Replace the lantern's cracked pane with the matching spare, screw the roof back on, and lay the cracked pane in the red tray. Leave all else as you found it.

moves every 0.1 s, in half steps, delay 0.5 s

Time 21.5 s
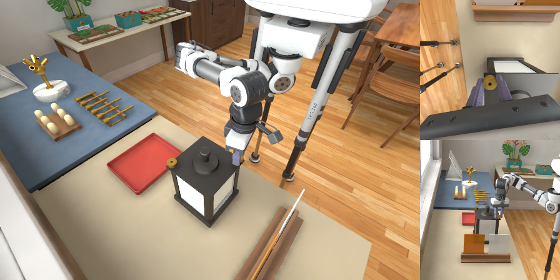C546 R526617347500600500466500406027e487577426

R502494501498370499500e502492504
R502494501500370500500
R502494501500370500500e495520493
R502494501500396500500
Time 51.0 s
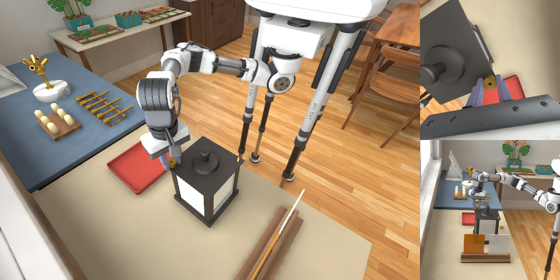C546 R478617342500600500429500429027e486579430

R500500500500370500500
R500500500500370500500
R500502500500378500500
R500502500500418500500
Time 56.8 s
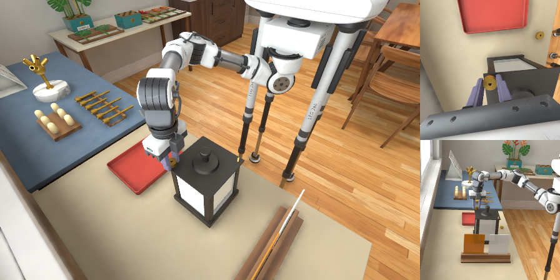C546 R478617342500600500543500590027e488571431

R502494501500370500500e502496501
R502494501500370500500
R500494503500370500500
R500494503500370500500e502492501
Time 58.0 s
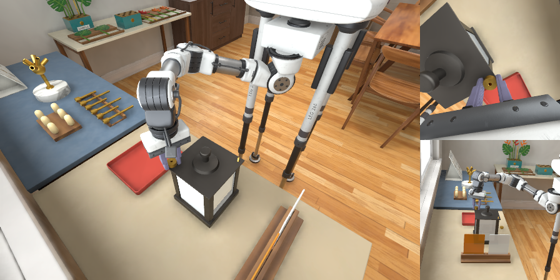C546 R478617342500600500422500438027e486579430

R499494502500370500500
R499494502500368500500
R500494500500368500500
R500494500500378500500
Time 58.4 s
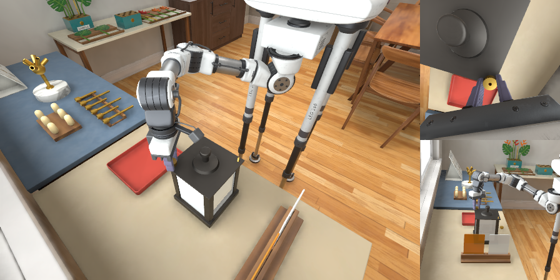C546 R478617342500600500499500400027e486579430

R500494500500420500500
R500494500500466500500
hold
hold
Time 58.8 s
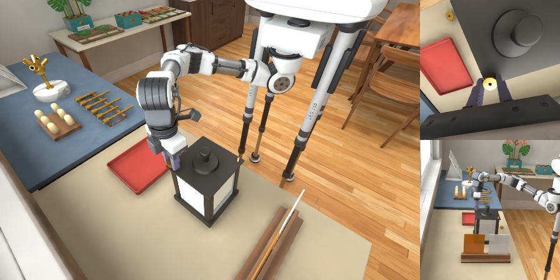C546 R478617342500600500578500437027e485580430

R500494500500500500511
hold
hold
hold
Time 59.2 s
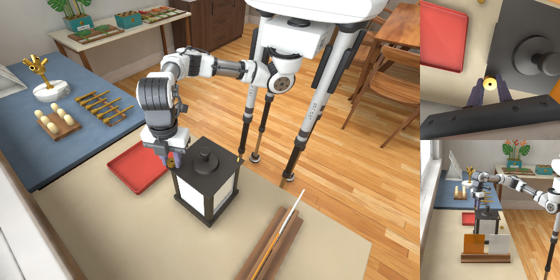C546 R478617342500600500598500479027e485582429

hold
R500502500500500500500
R500504500500508500500
R500502500500550500500
R500502500500596500500
R500502500500624500500
R500502500500630500500
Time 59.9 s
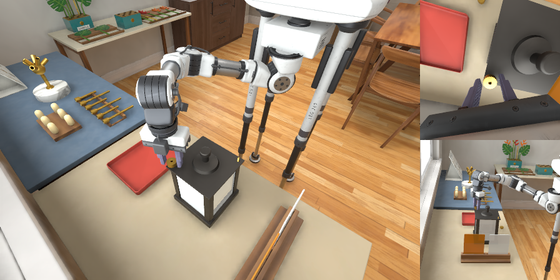C546 R478616342500600500598500479038e485582429

R500502500500630500500
R499502502500630500500e508472506
R500502500500630500500
R500500500500630500500
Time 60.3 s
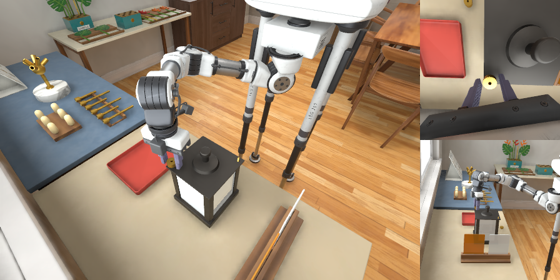C546 R478616342500600500586500450038e485581429

R500500500500630500500
R500498500500630500500
R500500500500630500500
R500498500500630500500
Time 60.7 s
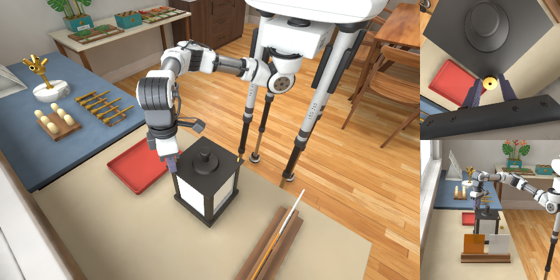C546 R478617342500600500515500401038e486577430

R500500500500630500500e503492502
R500500500500630500500
R500502500500630500500e499500502
R500500500500630500500e499502502
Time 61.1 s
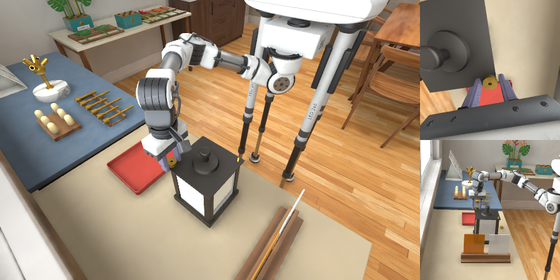C546 R478617342500600500433500426038e488571431

R500500500500630500500e500500500
R500500500500630500500e498506499
R500498500502630501500
R500500500500630500500e498502499
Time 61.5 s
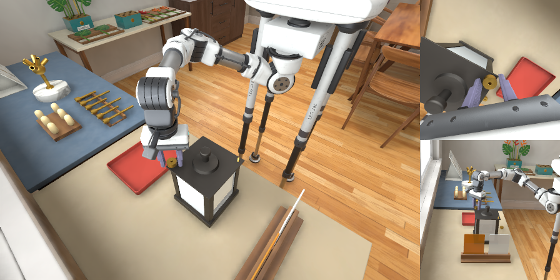C546 R478617342500600500400500506038e489568431

R500500500500632500500e498502499
R500500500500632500500
R500500500500630500500e498502499
R500498500500630500500
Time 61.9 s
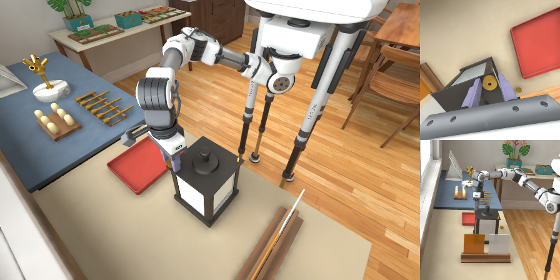C546 R478617342500600500442500581038e489568431

R499500502500630500500e504490501
R499500502500622500462
R500500500500580500500
R500500500500534500500
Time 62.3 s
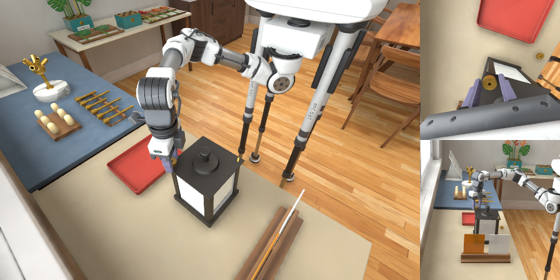C546 R478617342500600500528500596038e489568431

hold
hold
R500500500500500500500
R500500500500492500500
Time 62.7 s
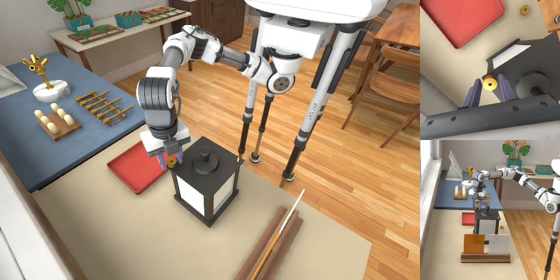C546 R478617342500600500591500540038e490566432

R500498500500450500500
R500498500500404500500
R500496500500376500500
R500496500500370500500
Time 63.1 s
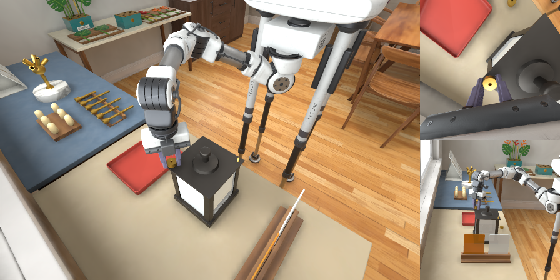C546 R478617342500600500596500526027e491564432

R500494500500370500500
R500494500500370500500
R502494501500370500500
R502494501500370500500
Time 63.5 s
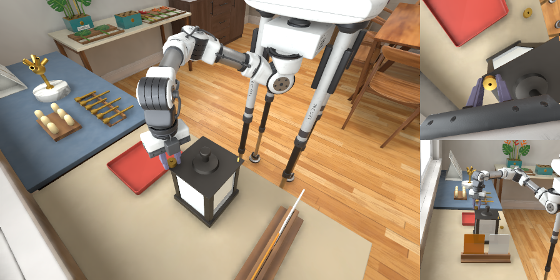C546 R478617342500600500577500564026e490567432

R502494501500370500500e491530495
R502494501500370500500
R502494501500368500500
R502494501500368500500e501496498
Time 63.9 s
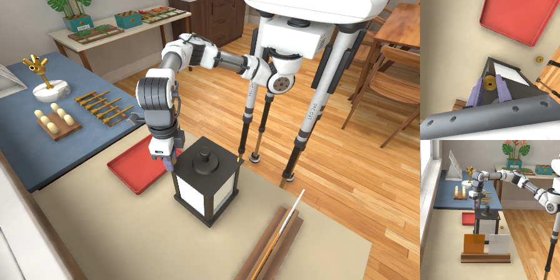C546 R478617342500600500499500600026e488572431

R500494503500370500500
R500494503500370500500
R500494503500370500500e502492501
R500494503500370500500e504482501
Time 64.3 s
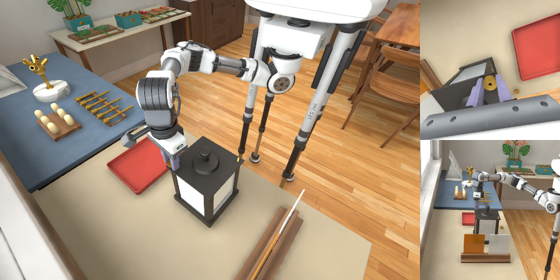C546 R478617342500600500422500562026e486578430

R500494503500370500500
R499494502500368500500
R499494502500368500500e502494501
R499494502500370500500
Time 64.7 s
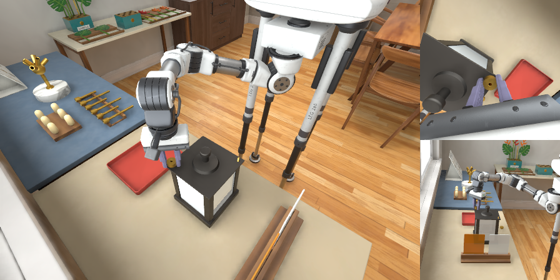C546 R478617342500600500401500489026e486579430

R499494502500370500500
R499494502500370500500e503492500
R499494502500370500500
R497494500500370500500
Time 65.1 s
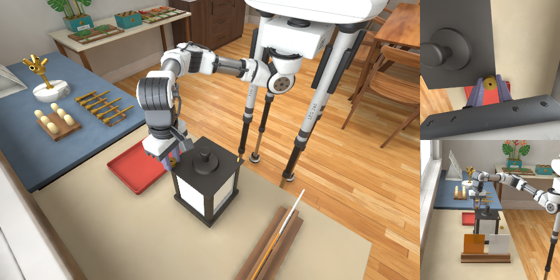C546 R478617342500600500457500410026e486579430

R498494499500370500500
R498494499500378500500
R500494500498418499500
hold
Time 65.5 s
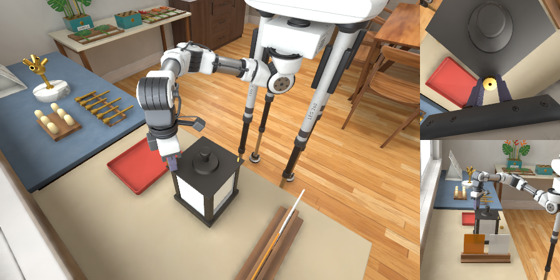C546 R478616342500600500543500410026e486578430

hold
R500494500500500500500
hold
R500494500499500502511
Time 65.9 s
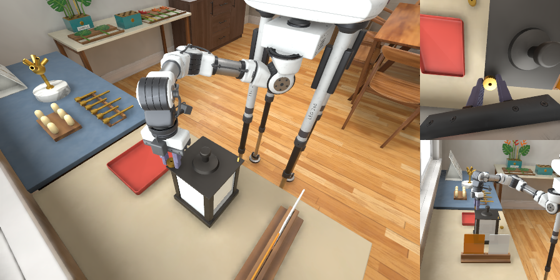C546 R478616342500600501596500473026e485581429

hold
hold
R500494500500500500500
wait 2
R500504500500524500500
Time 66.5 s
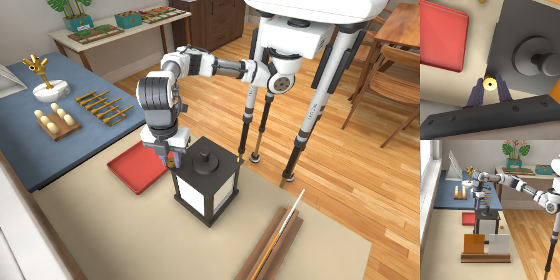C546 R478616342500600500598500479026e485581429

R500504500500568500500e503484502
R500502500500604500500
R500502500500616500500
R500502500500618500500
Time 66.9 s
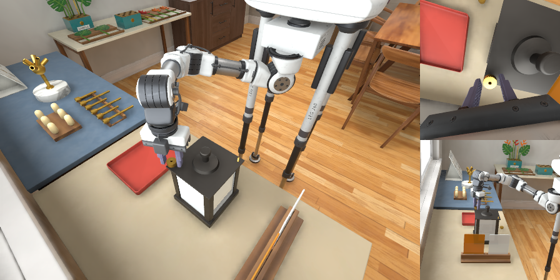C546 R478615342500600500598500479037e485581429

R500502500500618500500
R500502500500620500500
R500500500500620500500
R500500500500618500500
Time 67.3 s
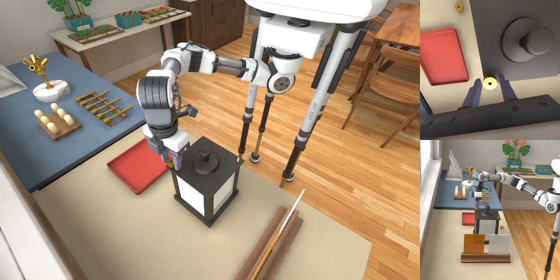C546 R478616342500600500577500436037e486578430

R500498500499618502500
R500500500499618502500
R500500500500620500500
R500500500498620499500
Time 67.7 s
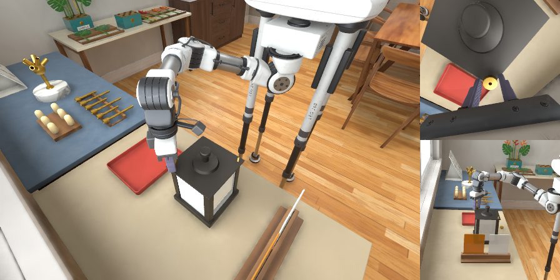C546 R478617342500600500506500400037e487575430

R500500500500620500500e502494501
R500500500500618500500
R500500500500618500500e497506500
R500500500500594500463e497508500
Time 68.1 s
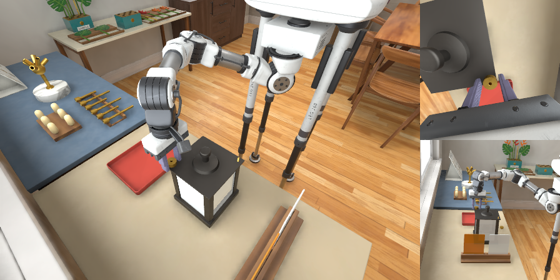C546 R478616342499600500432500427037e488570431

R500500500500552500500
hold
hold
hold
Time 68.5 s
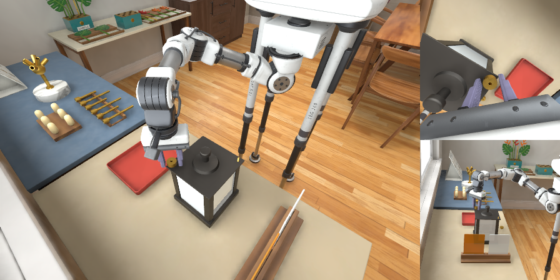C546 R478617342500600500400500500037e489568431

hold
R500500500500476500500
R500498500500432500500
R500498500500396500500
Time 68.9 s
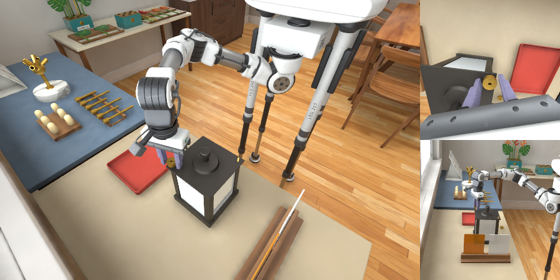C546 R478617342500600500405500533029e489569431

R500496500500382500500
R500496500500382500500
R500494500500382500500
R500494500500382500500
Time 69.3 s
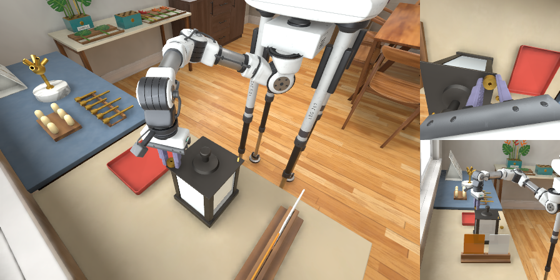C546 R478617342500600500403500523026e489569431

R500494500500380500500
R500494500500380500500
R500494500500380500500e498508499
R500494500500382500500e503490502
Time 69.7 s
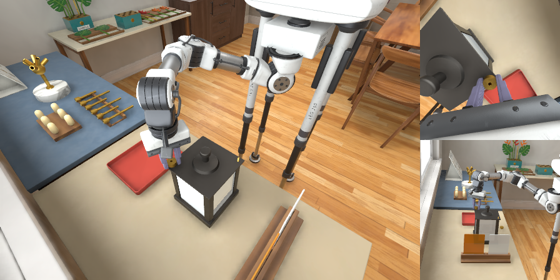C546 R478616342500600500415500447026e487573431

R500494500500382500500
R502496501501382498500
R502502501501380498500
R500502500500380500500
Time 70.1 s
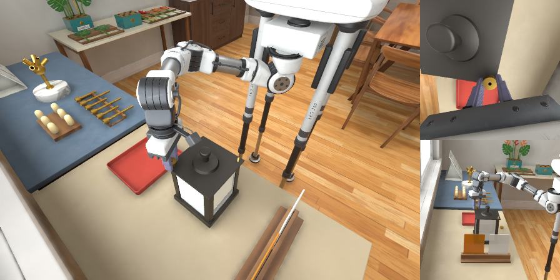C546 R478616342500600500481500402026e486578430

R500500500500382500500
R500500500500406500500
R500500500500450500500
R500500500500484500500
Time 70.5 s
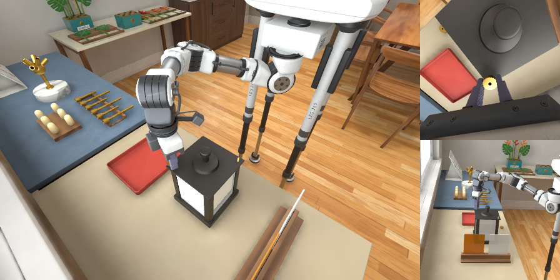C546 R478616342500600500558500419026e486578430

hold
R500500500
R499496502
R499474504499504502500
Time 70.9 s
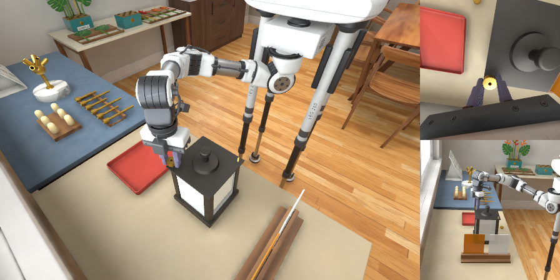C546 R478616342500600500596500472026e485582429

R500450510498512503500
R500436538490530510500
R498440570480550515500
R496464604470566522500
R495494622466576524500
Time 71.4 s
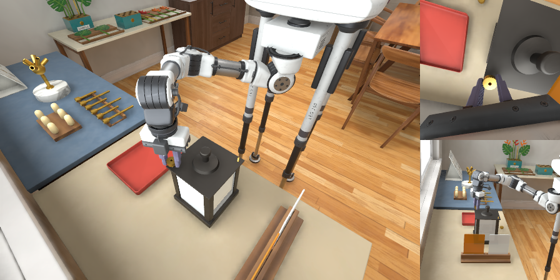C546 R478616342500600500598500479026e485582429

R496530627465584521500
R497554620466588514500
R500576612469588504500
R502590607475588490500e541560609
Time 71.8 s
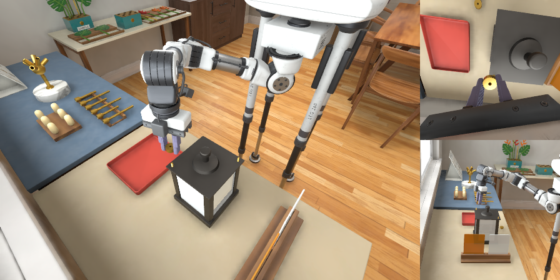C546 R478605349493600494592504461026e486576438

R506602599483588476500
R508610593490588467500
R510618584500588459500
R513622577505584455500
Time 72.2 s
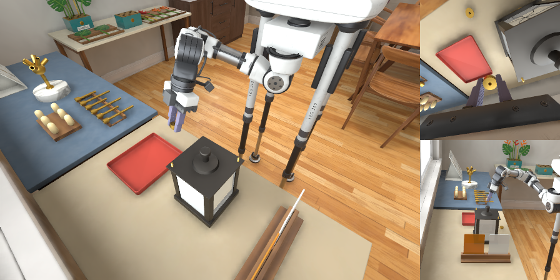C546 R477609373471594481557501418026e492579472

R511624563508578458500
R511620550507568465500
R508602529505544478500
R504578511502520491500
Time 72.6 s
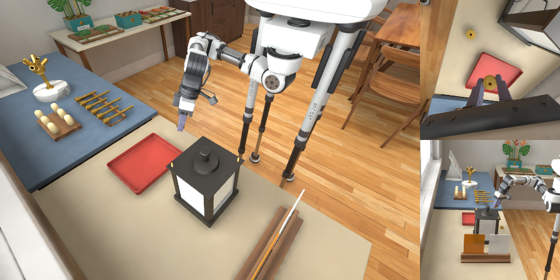C546 R478628393472595486499485401026e499591490

R502548501
R500528500
R500512500500500500500
hold
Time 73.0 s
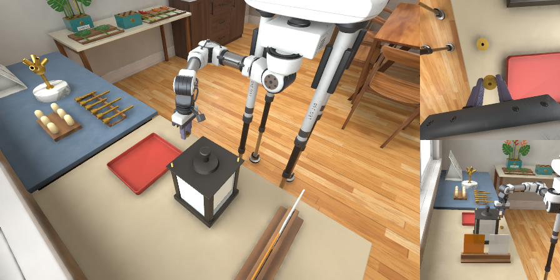C546 R480653407496600499445497417026e502601495

hold
R500504500500500500519
Re502512501
hold
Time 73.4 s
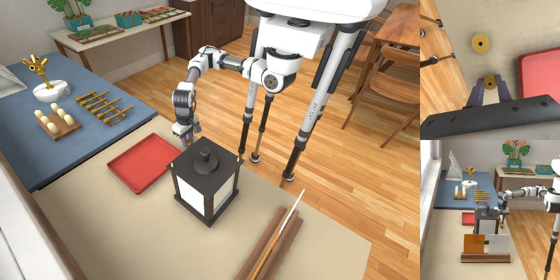C546 R480665408500600500438500422026e503607496

hold
hold
hold
R498484499
R498460499
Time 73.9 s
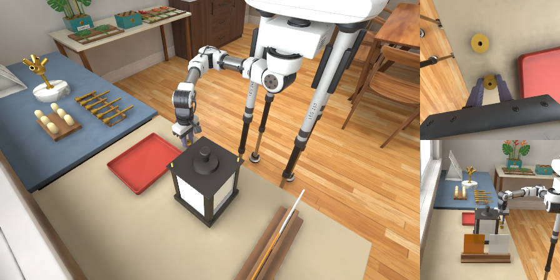C546 R480665408500600500437500422035e503608496

R502428494496510505510
R510402485493528512500
R519386469484546520500
R525382456474556526500
R531384445467560525500
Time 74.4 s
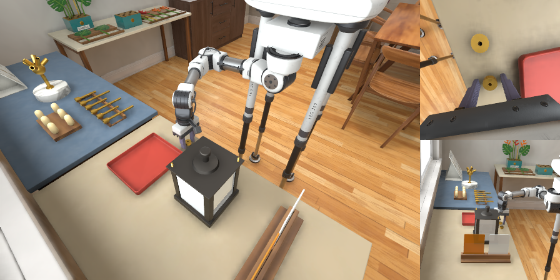C546 R480665408500600500437500422045e503608495

R535386436464562520500
R540392427461564510500
R542398421459564500500
R544404415459564490500
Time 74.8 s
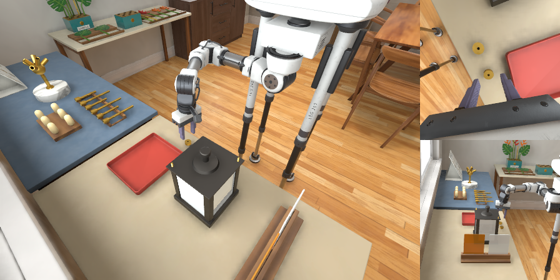C546 R482647405492600496426491434048e503599496

R545410408460562483500
R544420400461560479500
R543430391462556477500
R538446387466552478500
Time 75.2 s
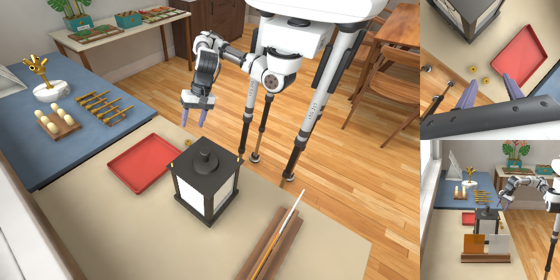C546 R489624393473594480409468475055e502589493

R533464388471546482500e479456401
R522482405477536487500e473490405
R511498432485524490500e476512427
R504504460492514494500e484514456
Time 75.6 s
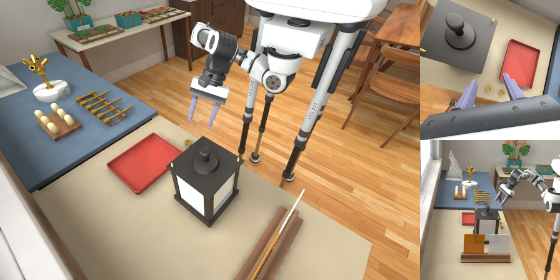C546 R498606375469589467406476523055e496576480

hold
hold
hold
hold
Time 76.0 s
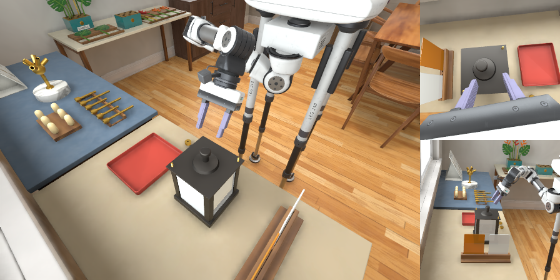C546 R505598354469586460417495555055e492568460

R493516492
R487534484
R482546478
R480546477
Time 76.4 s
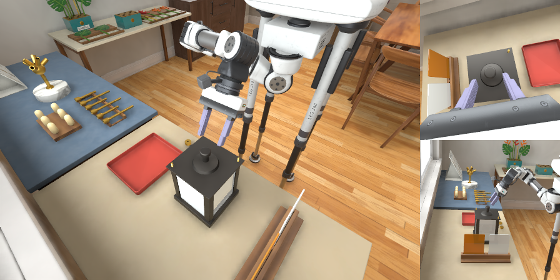C546 R505599349468585459420500560055e490569454

R483540479
R485534483
R492520491
R495508496
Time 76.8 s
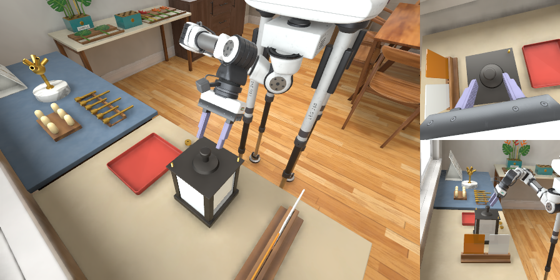C546 R504602347468585459420500560055e489571454

hold
R500500500500500500460
R500500500500500500460
R500500500500500500460
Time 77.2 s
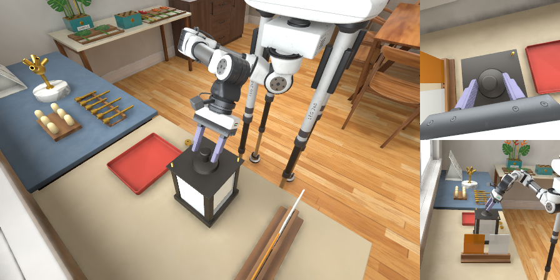C546 R500610343469585459420500560055e488574451

hold
hold
R500500500500500500460
R499500502500500500468
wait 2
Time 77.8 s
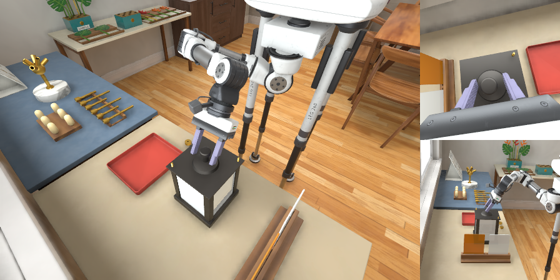C546 R500611343468585458420500560055e487575451

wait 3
R500472500
R496444499
R481422492
R461424485
R428438471
